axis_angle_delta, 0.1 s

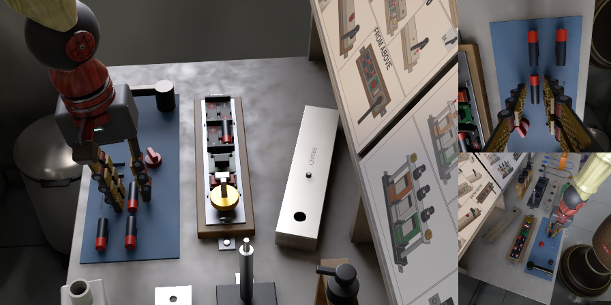R 457 -168 23, 12 -8 -99, -81 56 -14, 27. Camera 219 -725 707, 42 56 -72, 79 -62 -2

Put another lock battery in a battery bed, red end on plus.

position: 0.0 0.0 0.0; gripper: 0.7
